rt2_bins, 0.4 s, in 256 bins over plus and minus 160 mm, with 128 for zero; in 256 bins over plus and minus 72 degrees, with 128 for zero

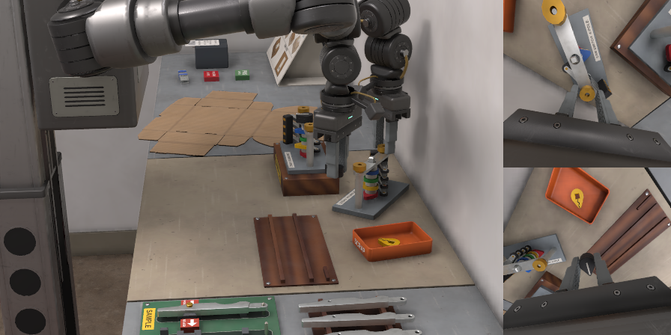R 499 -127 137, -1 0 -100, -58 -82 0, 26. L 628 58 112, 0 0 -100, -39 92 0, 33. Base. Camera 269 -1597 730, 4 93 -37, 100 -5 -2

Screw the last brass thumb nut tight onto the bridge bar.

0 128 128 128 128 128 128 255 128 128 128 128 128 127 209 128 128 128
